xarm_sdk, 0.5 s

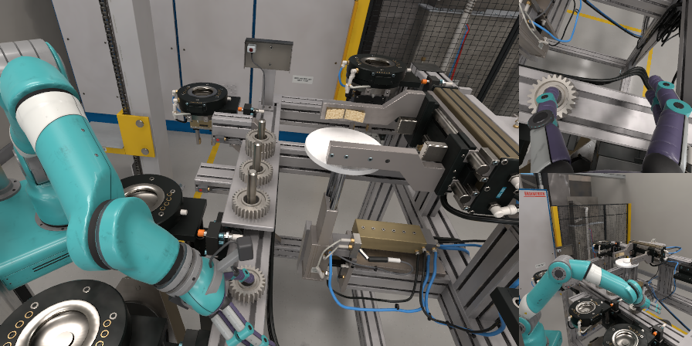R 195 -532 44, 56 -42 -71, -49 -86 12, 103, tips 0 -63 122, 10 55 124, -10 55 124. Camera 28 -703 471, 54 59 -60, 76 -64 6
arm.set_servo_cartesian([195.0, -532.4, 43.9, 170.1, -43.6, -23.0])
arm.set_gripper_position(828)
arm.move_thumb(0.0, -62.8, 122.1)
arm.move_index(9.7, 54.8, 123.7)
arm.move_middle(-9.7, 54.7, 123.9)

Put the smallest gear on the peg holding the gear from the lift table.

arm.set_servo_cartesian([215.3, -475.7, 64.0, 178.5, -45.8, -42.6])
arm.set_gripper_position(705)
arm.move_thumb(0.0, -54.9, 122.1)
arm.move_index(9.7, 45.6, 123.8)
arm.move_middle(-9.7, 46.3, 123.9)
